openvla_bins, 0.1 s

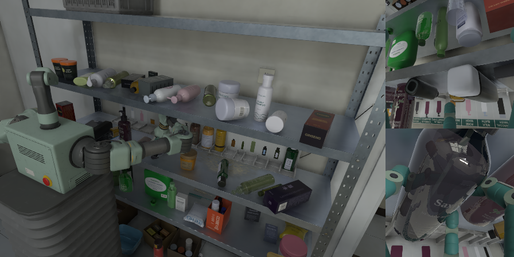R -211 100 1443, -29 73 62, -90 -42 8, 62, tips 0 -59 146, 24 17 144, -24 18 144. L -773 83 1423, 38 65 66, -87 0 50, 142, tips 0 82 147, 71 -41 147, -71 -41 147. Base. Camera 1766, 5 -90 -44

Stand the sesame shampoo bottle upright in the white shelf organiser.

128 128 128 128 128 128 85 128 128 128 128 128 128 128 128 128 128 128 128 128 128 128 255 128 128 128 128 128 128 128 128 128 128 128 128
